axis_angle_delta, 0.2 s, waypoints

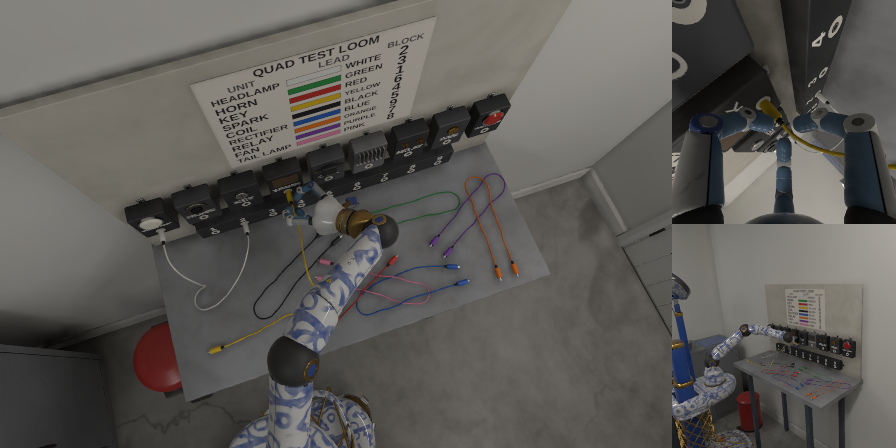R 672 -194 186, 63 65 -42, -77 50 -39, 24, tips 0 -21 132, 17 10 132, -17 10 132. Base. Camera 261 -171 1225, 30 -10 -95, -32 -95 0

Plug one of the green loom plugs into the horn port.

position: -0.8 -0.8 0.5; rotation: -0.27 0.89 0.37 0.1; gripper: 2.7; thumb: 0.0 -0.1 0.0; index: 0.2 0.1 0.0; middle: -0.2 0.1 0.0
base: 0.0 0.0 0.0
